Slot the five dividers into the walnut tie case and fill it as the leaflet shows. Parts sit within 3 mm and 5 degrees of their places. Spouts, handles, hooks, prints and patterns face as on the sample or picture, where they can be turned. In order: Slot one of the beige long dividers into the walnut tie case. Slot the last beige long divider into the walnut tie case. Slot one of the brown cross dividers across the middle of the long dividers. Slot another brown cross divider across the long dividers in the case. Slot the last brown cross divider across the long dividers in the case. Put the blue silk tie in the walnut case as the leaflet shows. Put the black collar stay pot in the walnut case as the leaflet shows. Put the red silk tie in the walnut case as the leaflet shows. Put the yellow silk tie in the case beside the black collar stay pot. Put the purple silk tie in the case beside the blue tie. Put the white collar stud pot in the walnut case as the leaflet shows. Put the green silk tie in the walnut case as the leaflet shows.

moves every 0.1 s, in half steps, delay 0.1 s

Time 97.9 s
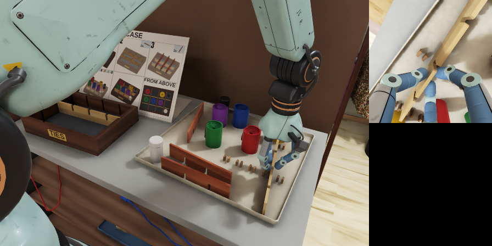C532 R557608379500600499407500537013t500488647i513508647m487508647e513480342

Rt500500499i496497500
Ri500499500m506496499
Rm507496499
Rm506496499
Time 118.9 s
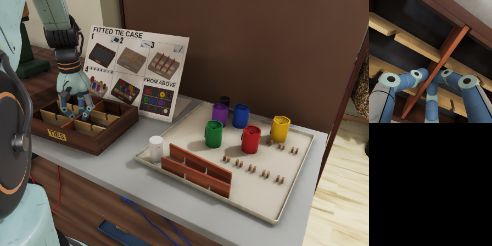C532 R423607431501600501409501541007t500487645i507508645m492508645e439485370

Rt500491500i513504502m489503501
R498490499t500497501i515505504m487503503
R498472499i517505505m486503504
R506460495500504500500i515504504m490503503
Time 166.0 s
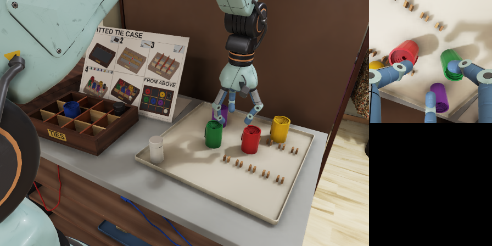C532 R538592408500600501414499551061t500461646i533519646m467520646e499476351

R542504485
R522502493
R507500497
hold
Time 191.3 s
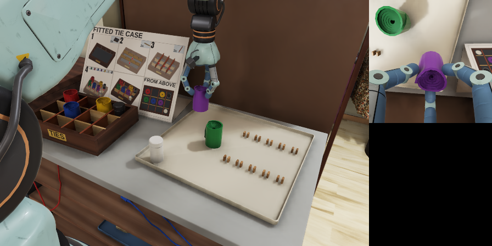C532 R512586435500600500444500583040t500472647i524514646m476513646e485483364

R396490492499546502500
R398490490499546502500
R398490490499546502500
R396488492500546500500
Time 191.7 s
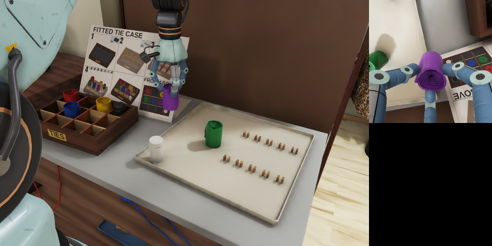C532 R490584433500600499476501597040t500472647i524514646m476513646e474475362

R396490492500546500500
R398490490501546503500
R398490490501546503500
R396490489499546502500
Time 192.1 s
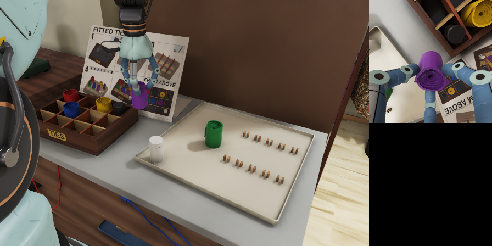C532 R467581431500600500511500599040t500472647i524514646m476513646e463469360

R398490490500544500500
R399490491500544500500
R408494492499542502500
R424510494499534502500
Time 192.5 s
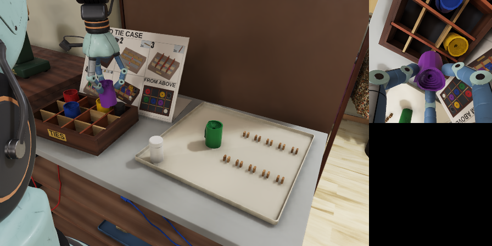C532 R444579428501600500543500590040t500472647i524514646m476513646e452466358

R445528496499524502500
R470536498501514503500
R488534499502506501500
R498520499
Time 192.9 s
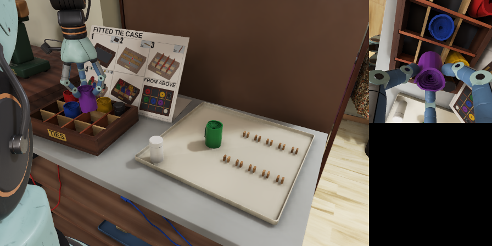C532 R432584427500600499560501580040t500472647i524514646m476513646e446469360

R500506500
hold
hold
R499512502498500499500
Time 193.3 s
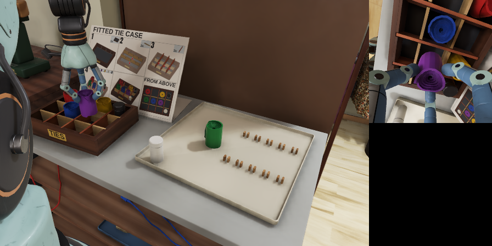C532 R431587427500600500561501579040t500472647i524514646m476513646e446470361

R499528502495500497500
R499538502
R499542502
R500540500
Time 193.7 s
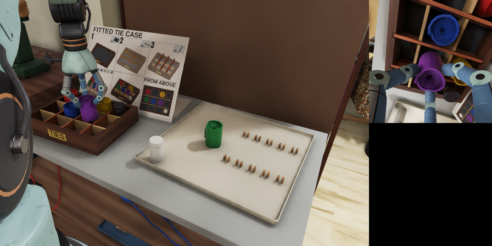C532 R431592427501600497561501579040t500472647i524514646m476513646e445474363

R500534500
R500526500
R500516500
R500510500
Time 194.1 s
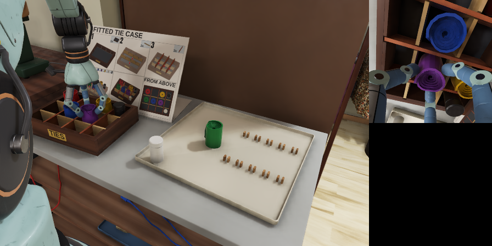C532 R431599427501600497561501579040t500472647i524514646m476513646e444478366

hold
R500500500
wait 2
Rt500498500i501501500m499501500
R500502500t500493500i506503500m494504500
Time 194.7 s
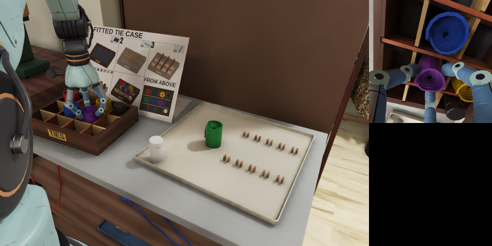C532 R431601427501600497561501579040t500472647i524514646m476513646e444479367

Rt500490500i509505500m491505500
Rm492505500
hold
hold
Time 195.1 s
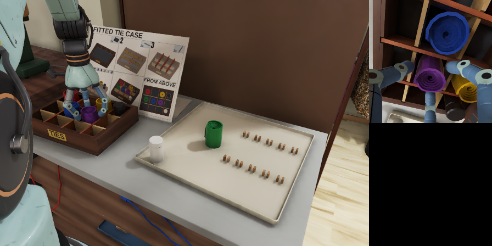C532 R431601427501600497561501579058t500463647i532518646m468518646e444479367

R500480500
R501458498
R512448489
R528448481
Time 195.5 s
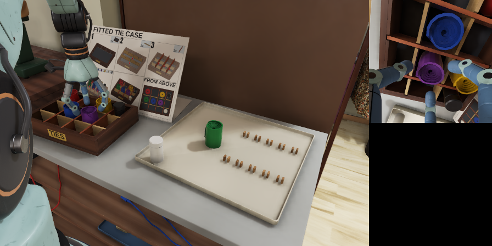C532 R431595427501600498561501579061t500462647i533519646m467519646e444476365

R553460466
R573478451
R583494443500500500500
R586504443502500501500
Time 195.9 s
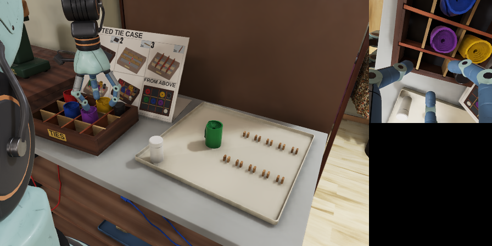C532 R444588418501600498561501579061t500462647i533519646m467519646e451467358

R590510441
R589510442
R590510441
R587512441500500500500
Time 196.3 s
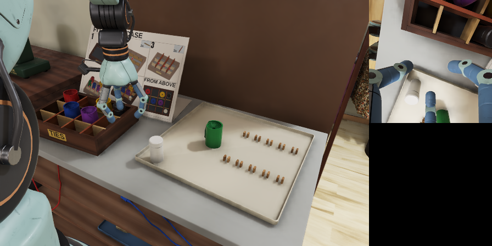C532 R464590406500600499561501580061t500462647i533519646m467519646e461461352

R579510445
R570508451
R555506463
R537504475
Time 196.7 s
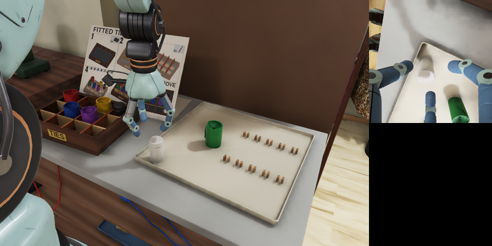C532 R481592394499600499561501580061t500462647i533519646m467519646e470458347

R518502488
hold
hold
hold
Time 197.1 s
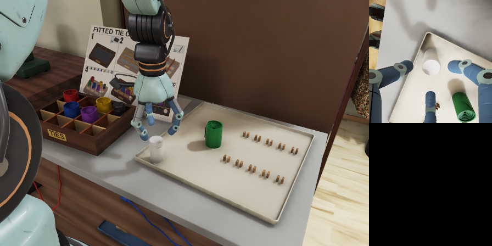C532 R485592392500600499561501580061t500462647i533519646m467519646e473458346

R499514502
R499528502
R499534502
R500532500
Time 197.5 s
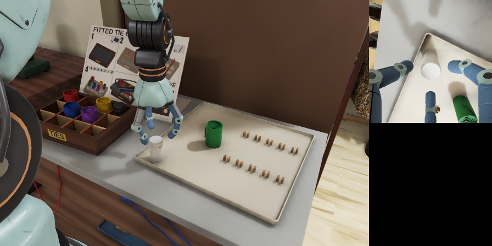C532 R484596392500600499561501579061t500462647i533519646m467519646e473459348

R500530500
R500524500
R500514500
hold
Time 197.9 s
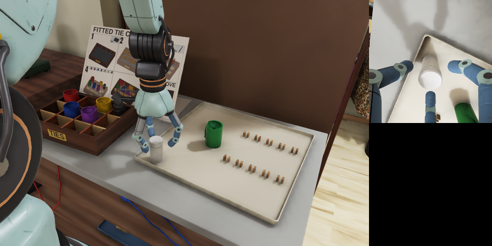C532 R484602392500600499561501580061t500462647i533519646m467519646e474463352

hold
hold
Rt500505500i496498500m504498500
hold
Rt500505500i496498500m504498500
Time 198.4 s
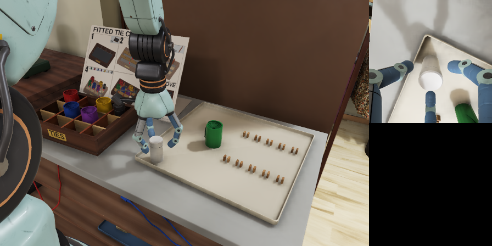C532 R484602392500600499561501580057t500464647i532518646m468519646e474464352

Rt500505500i496498500m504498500
Rt500505500i496498500m504498500
Rt500505500i496498500m504498500
Rt500505500i497498500m504498500
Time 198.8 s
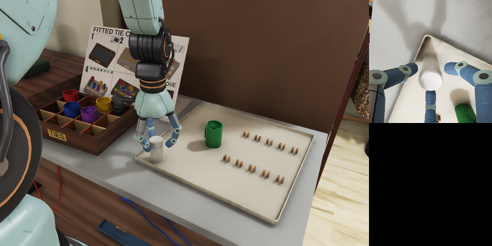C532 R484602392500600499561501580046t500470647i527516646m473516646e474464352

Rt500505500i497498500m504497500
Rt500505500i497498500
Rt500505500i497498500m504497500
Rt500505500i497498500m504498500
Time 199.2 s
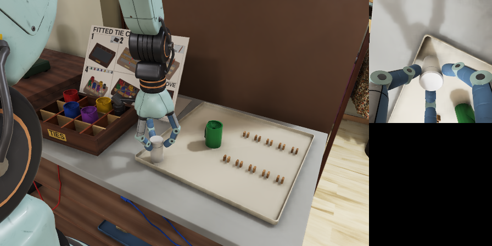C532 R484602392500600499561501580036t500476647i524514646m477513646e474464352

Rt500503500i497498500m504498500
Rt500503499i498498499m503498499
Rt500506497i493496497m507496497
Rt500509496i489494495m511493495
Rt500509496
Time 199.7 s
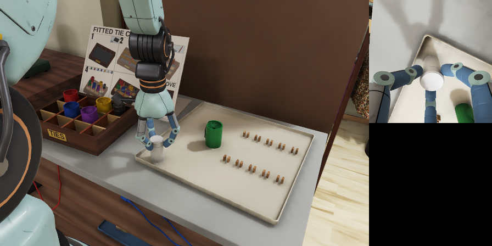C532 R484602392500600499561501580033t500478647i523513646m478513647e474464352

R500488500
R500468500
R491454503500498500500
R473446511500494500500
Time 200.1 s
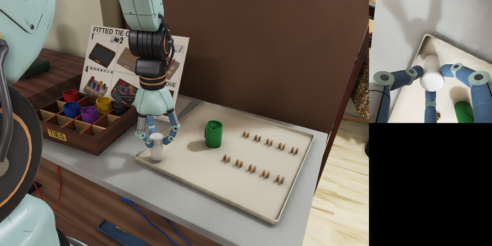C532 R484599392500600499561501579032t500479646i522513646m479513646e474462350

R449452518500488500500
R423464527500482500500
R407474533500480500500
R399478537500478500500
